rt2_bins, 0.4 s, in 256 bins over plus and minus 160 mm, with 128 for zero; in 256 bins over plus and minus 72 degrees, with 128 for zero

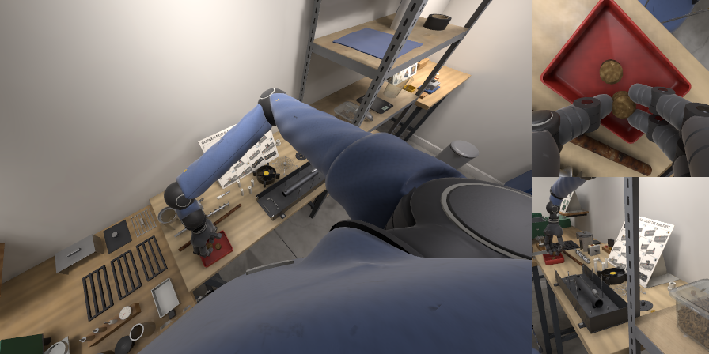R 419 118 891, -8 7 -99, -74 66 11, 15, tips 0 -19 176, 15 18 177, -15 19 178. Base. Head -24 55. Camera 123 -32 1728, 52 -23 -82, -41 -91 0

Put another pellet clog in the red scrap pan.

0 128 128 115 128 128 128 254 128 128 128 128 128 128 128 129 128 128 128 128 128 128
